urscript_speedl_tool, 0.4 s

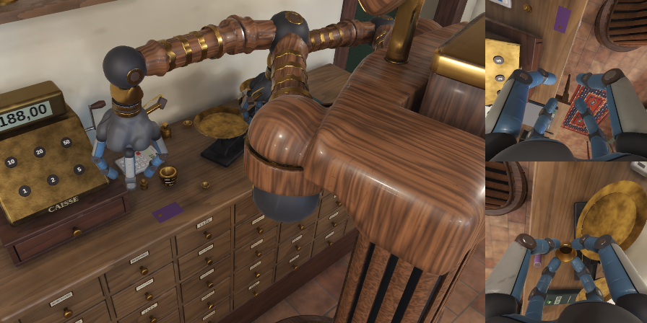R 74 790 1202, -19 97 14, -13 -16 98, 37, tips 0 -29 178, 28 0 178, 0 28 178, -29 0 178. L -250 675 800, -10 99 6, 97 9 20, 59, tips 0 40 179, 39 0 179, 0 -39 179, -39 0 178. Base. Camera 973, 1 62 78, 100 -2 0

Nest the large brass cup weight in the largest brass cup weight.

speedl(in_tool([0.219, -0.061, 0.002, -0.04, 0.05, -0.01]), a=5) # right
rq_move(226) # right
set_thumb([0.000, 0.000, 0.000]) # right
set_index([0.000, 0.000, 0.000]) # right
set_middle([0.000, 0.000, 0.000]) # right
set_ring([0.000, 0.000, 0.000]) # right
speedl(in_tool([0.000, 0.000, 0.000, 0.00, 0.00, 0.00]), a=5) # left
rq_move(178) # left
set_thumb([0.000, 0.000, 0.000]) # left
set_index([0.000, 0.000, 0.000]) # left
set_middle([0.000, 0.000, 0.000]) # left
set_ring([0.000, 0.000, 0.000]) # left
set_base([0.000, 0.000, 0.000])
